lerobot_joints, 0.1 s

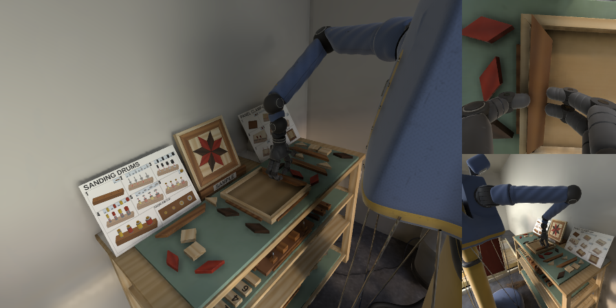R joints 90 50 -123 121 -61 -15 81, 552 -291 57, -2 1 -100, 25 97 0, 25, tips 0 -26 159, 15 22 160, -15 22 160. Torso joints 890. Camera 132 752 773, 49 -74 -46, -86 -51 -10
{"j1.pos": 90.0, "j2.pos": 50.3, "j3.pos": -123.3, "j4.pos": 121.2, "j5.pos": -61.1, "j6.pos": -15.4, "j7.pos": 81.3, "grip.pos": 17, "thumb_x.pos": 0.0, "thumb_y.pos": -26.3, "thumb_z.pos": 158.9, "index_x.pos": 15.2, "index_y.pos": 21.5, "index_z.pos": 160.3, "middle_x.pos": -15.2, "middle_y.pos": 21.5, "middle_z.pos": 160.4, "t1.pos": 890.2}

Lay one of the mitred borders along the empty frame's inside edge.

{"j1.pos": 89.9, "j2.pos": 50.6, "j3.pos": -123.2, "j4.pos": 120.3, "j5.pos": -60.8, "j6.pos": -15.1, "j7.pos": 80.1, "grip.pos": 7, "thumb_x.pos": 0.0, "thumb_y.pos": -19.0, "thumb_z.pos": 155.3, "index_x.pos": 15.2, "index_y.pos": 15.5, "index_z.pos": 157.9, "middle_x.pos": -15.2, "middle_y.pos": 15.5, "middle_z.pos": 158.0, "t1.pos": 890.3}
